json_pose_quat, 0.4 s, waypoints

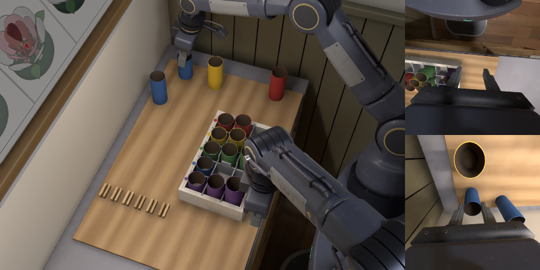R 650 -347 94, 16 1 -99, -4 100 1, 40. L 310 89 190, 0 0 -100, 0 100 0, 50. Base. Camera 235 605 1183, 21 -54 -82, -94 -34 -1
{"right": {"position": [0.650, -0.347, 0.094], "rotation": [0.082, -0.019, 0.996, 0.005], "gripper": 0.040}, "left": {"position": [0.310, 0.089, 0.190], "rotation": [0.000, 0.001, -1.000, -0.001], "gripper": 0.050}, "base": [0.000, 0.000, 0.000]}

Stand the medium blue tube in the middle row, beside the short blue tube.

{"right": {"position": [0.561, -0.223, 0.147], "rotation": [0.079, -0.174, 0.981, 0.016], "gripper": 0.034}, "left": {"position": [0.309, 0.090, 0.190]}}
